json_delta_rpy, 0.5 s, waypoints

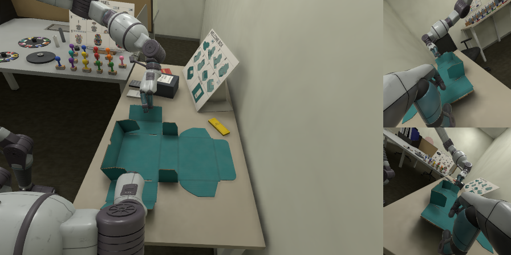R 769 -347 804, -1 21 -98, -3 98 21, 24, tips 25 28 130, 25 91 135, 9 54 93. L 755 90 803, 2 -21 -98, -4 98 -21, 25, tips 23 -27 131, 25 -90 135, 8 -54 93. Base. Camera 871 -649 1384, 9 74 -67, 99 -2 11

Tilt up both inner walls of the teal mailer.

{"right": {"position": {"x": -0.7, "y": 60.8, "z": 7.2}, "rotation": {"roll": 0.7, "pitch": 0.5, "yaw": 0.2}, "grip": 0.19, "thumb": {"thumb_x": -1.2, "thumb_y": -0.3, "thumb_z": 3.6}, "index": {"index_x": 0.1, "index_y": -2.2, "index_z": -0.5}, "middle": {"middle_x": 0.0, "middle_y": 0.6, "middle_z": 0.4}}, "left": {"position": {"x": 1.3, "y": -62.9, "z": 8.3}, "rotation": {"roll": -0.3, "pitch": 0.4, "yaw": -0.4}, "grip": 0.20, "thumb": {"thumb_x": 1.1, "thumb_y": 0.1, "thumb_z": 2.6}, "index": {"index_x": 0.2, "index_y": 2.1, "index_z": -0.5}, "middle": {"middle_x": -0.3, "middle_y": 0.1, "middle_z": -0.5}}, "base": {"forward": 0.2, "left": 0.1, "turn_left": 0.0}}
